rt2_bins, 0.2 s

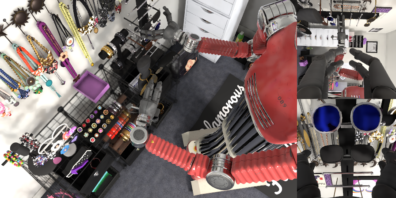R 431 -550 1114, 70 -71 -1, 71 70 0, 126, tips 18 -92 135, 18 91 136, -18 91 136, -18 -91 136. L 471 -165 1157, -41 -91 0, 0 0 100, 14, tips 18 14 147, 18 -15 147, -18 -15 147, -18 15 147. Camera 511 324 2089, 0 -42 -91, -99 13 -6

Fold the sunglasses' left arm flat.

0 129 128 128 128 128 129 0 128 131 130 128 126 130 128 126 130 128 130 130 128 128 128 128 128 128 245 128 125 128 128 130 128 128 130 128 128 126 128
